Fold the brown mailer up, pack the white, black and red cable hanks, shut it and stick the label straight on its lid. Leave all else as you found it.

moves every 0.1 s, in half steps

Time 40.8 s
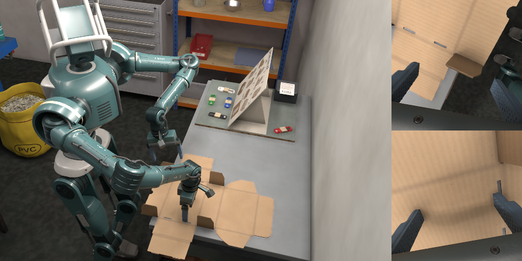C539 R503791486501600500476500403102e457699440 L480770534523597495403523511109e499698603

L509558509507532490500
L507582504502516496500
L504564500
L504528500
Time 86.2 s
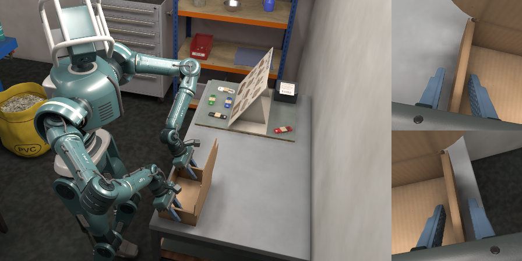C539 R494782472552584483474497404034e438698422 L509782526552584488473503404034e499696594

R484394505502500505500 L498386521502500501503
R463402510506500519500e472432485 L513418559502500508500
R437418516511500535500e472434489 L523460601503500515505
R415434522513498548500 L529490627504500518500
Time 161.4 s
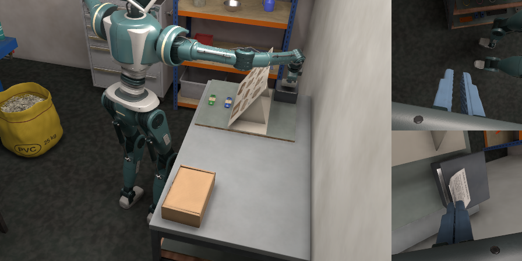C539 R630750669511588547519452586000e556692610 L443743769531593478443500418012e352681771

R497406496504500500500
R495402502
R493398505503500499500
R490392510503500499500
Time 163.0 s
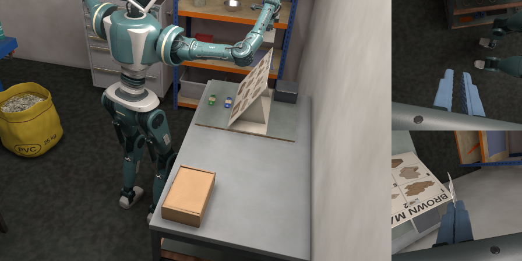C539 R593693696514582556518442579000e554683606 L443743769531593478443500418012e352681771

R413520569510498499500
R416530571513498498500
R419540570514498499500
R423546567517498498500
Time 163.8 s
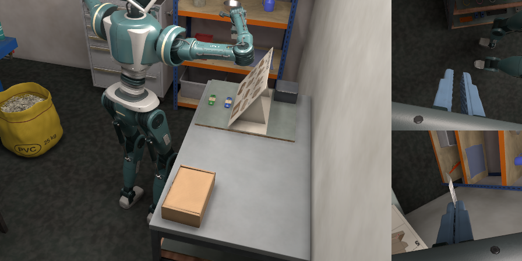C539 R560710725516568572514427566000e556684611 L443743769531593478443500418012e352681771

R425550567520498497500e514488546
R427550568520498497500e516494563
R427550568521498495500
R427552568522498496500
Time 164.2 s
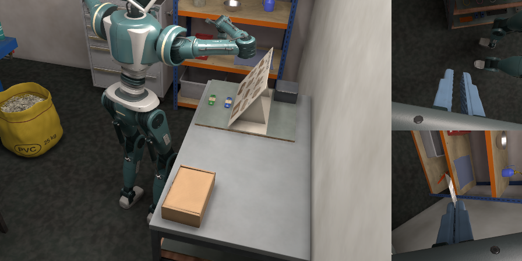C539 R544720739516557581511418556000e560683623 L443743769531593478443500418012e352681771

R429550568528498495500
R430550567532498495500
R432550568537498495500
R433548566540498494500
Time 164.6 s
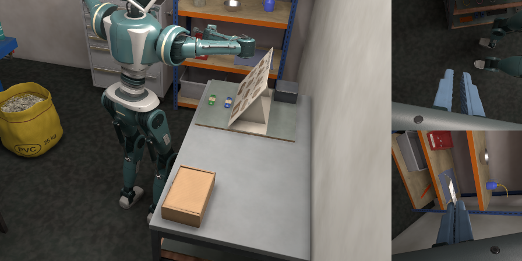C539 R529732753516538591507408537000e562695642 L443743769531593478443500418012e352681771

R431548565541498492500e481600585
R431548565541498492500
R431550565541498492500
R436546559536498492500
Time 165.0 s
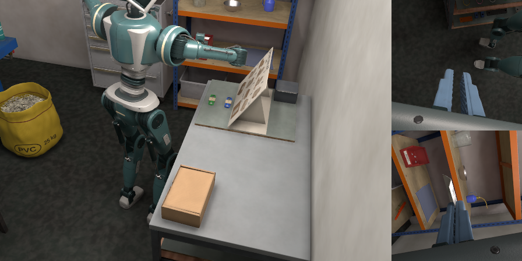C539 R516741765515514598503401514000e555717659 L443743769531593478443500418012e352681771

R458530536523498494500
hold
R502498501
hold
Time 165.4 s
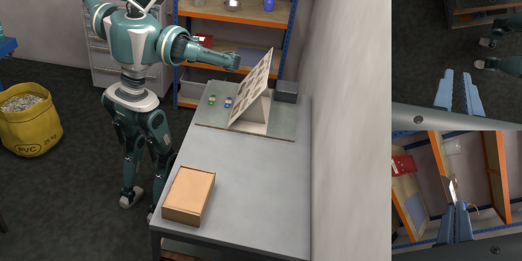C539 R508746771514500599500400500000e550725664 L443743769531593478443500418012e352681771

hold
hold
B499500497
B495499490
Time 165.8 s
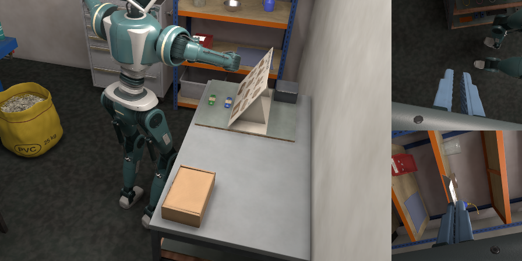C539 R509746771515500599500400500000e550725664 L444743769530593478442500418012e353681771

B490497479
B485496468
B481495457
B477495447
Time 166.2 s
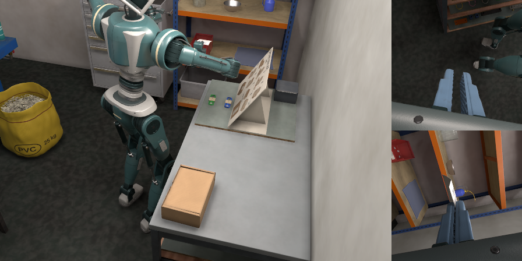C539 R517746756525500597500400500000e548725648 L452743760528593475434500425012e360681772

B473494439
B469494432
B466493426
B464493421
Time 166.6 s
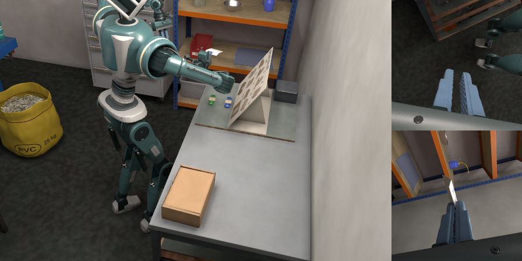C539 R529746724544500590500400500000e538725614 L466743742522593470420500439012e377681771

B464493419
B463493418
B464493419
B464493420
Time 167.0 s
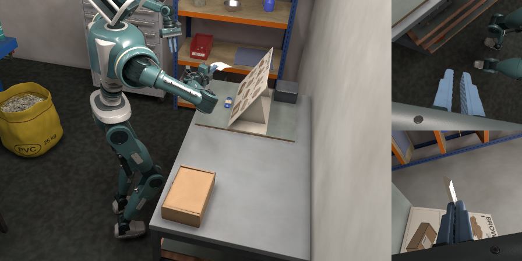C539 R534746685564500577500400500000e517725576 L477743717515593466408500460012e398681767

B466494424
B468494430
B472494437
B476495445
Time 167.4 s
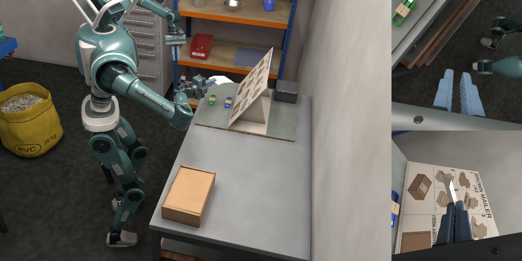C539 R530746652578500563500400500000e491725548 L481743695508593463402500479012e415681759

B480496454
B484496465
B489497475
B494498487
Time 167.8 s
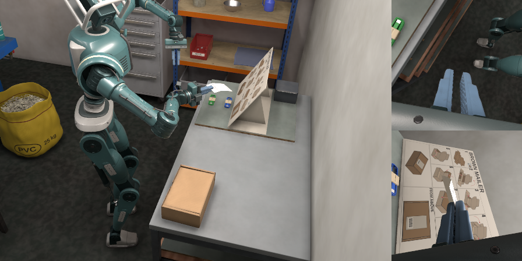C539 R527746637583500555500400500000e476725535 L482743684504593463401500488012e423681753

B499499493
B501497491
B502495480
B502491467
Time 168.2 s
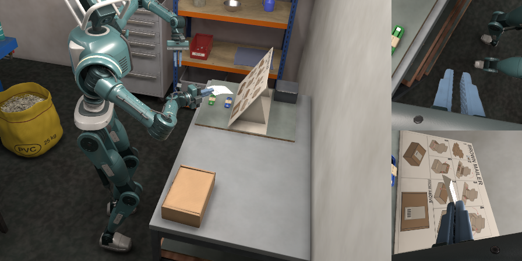C539 R528746630586500552500400500000e473725531 L485743679503593462400500492012e427681751

B503488456
B504485447
B505482439
B505480432
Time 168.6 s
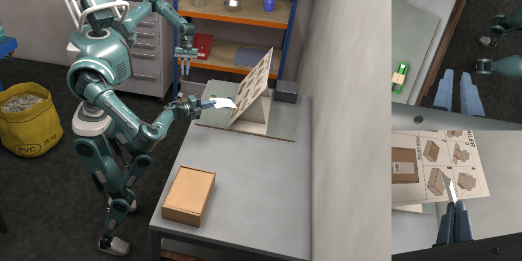C539 R530746602593500537500400500000e460725515 L495743657497593463400500509012e448681739

B505479426
B505478421
B505477419
B505477418
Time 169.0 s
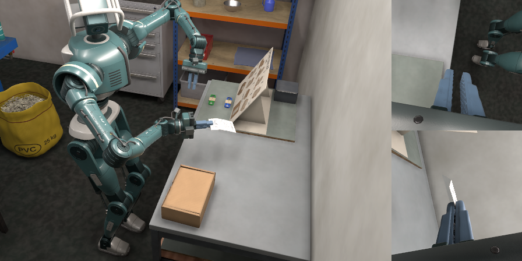C539 R524746562599500515500400500000e437725493 L503743623488593465405500531012e475681714

B505477419
B505478421
B505479425
B505481430
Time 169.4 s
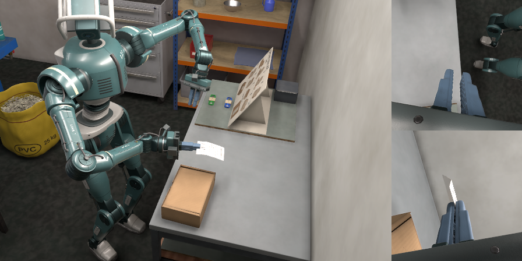C539 R510746525600500493500400500000e409725477 L503743589480593468414500552012e497681684

B505483437
B504485446
B503487455
B502490465
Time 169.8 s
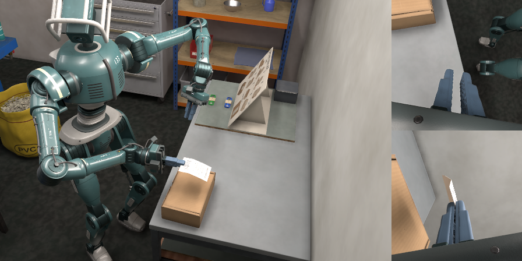C539 R496746502597500478500400500000e387725470 L499743567476593472423500564012e508681659

B502493476
B501497488
hold
hold
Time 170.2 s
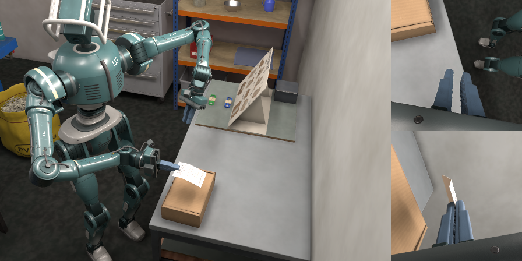C539 R492746497597500474500400500000e381725469 L498743562475593472425500567012e510681652

hold
hold
R500502500 L500500491500498500500
R500510500 L503504456500492500500
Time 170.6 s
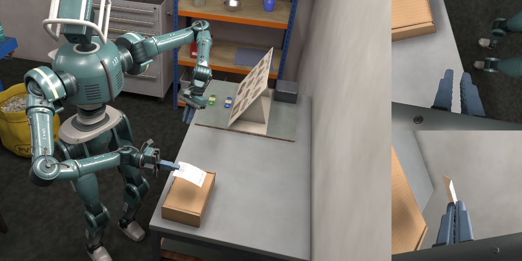C539 R492746498597500474500400500000e381725469 L498743561475593472424500566012e510681652

R500520500 L507506415500486500500
R499528497 L511508392500480500500
R499528497 L510508389500480500500e517478393
R500526500500498500500 L509508391500480500500e509480391
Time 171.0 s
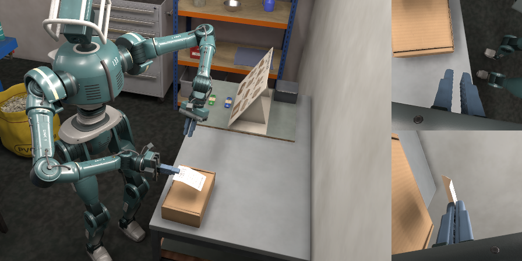C539 R492752498597500475500400500000e381728470 L499745540479593469417499555012e515677633

R500526500 L510508389500480500500
R499528497 L510508389500478500500
R501528498 L510508389498478499500
R500526500 L511506390499480497500
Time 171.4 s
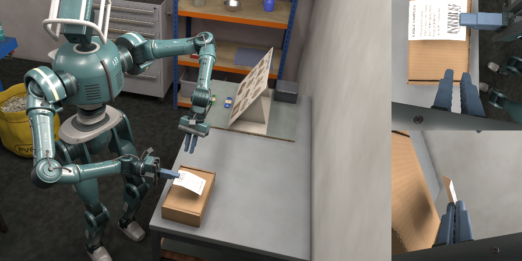C539 R493757497597500475500400500000e381730471 L501747516483593466409499542012e514676611

R500524500 L511508390499480497500e475504395
R498516499 L512510389498480499500e468510399
R500510500 L518516396498482499500e465522404
R500522500 L535538419498486499500
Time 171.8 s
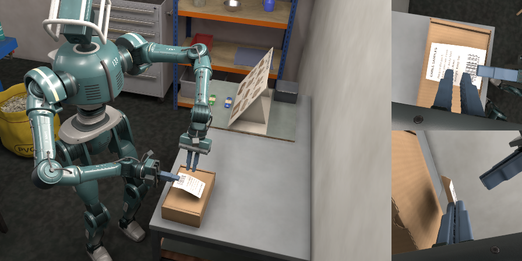C539 R492761497597500475500400500000e381732472 L504750494488593465405500531012e508679589

R500540500e506514510 L549562447
R500546500e507514513 L543572475
R502536501 L523566492
R499520502 L509558500
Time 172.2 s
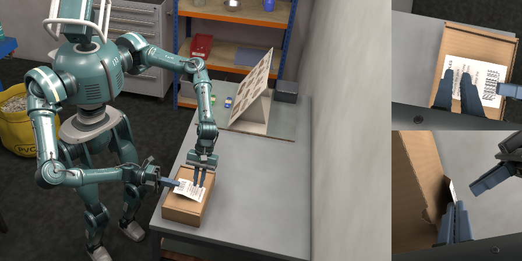C539 R493769497597500475500400500000e382735475 L510764490489593464404500529012e505690581

L504554502
L503548499500498500500
L503542499
R500500500 L502534501
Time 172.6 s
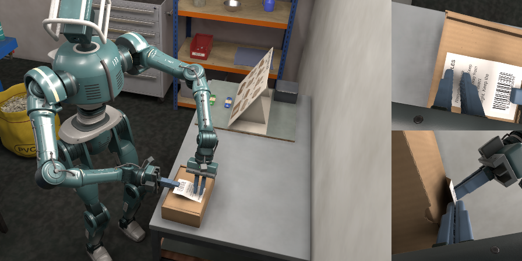C539 R492769497597500475500400500000e382736475 L511772490489593464404500528012e504697580

L500526500
R500500500 L500516500
hold
hold
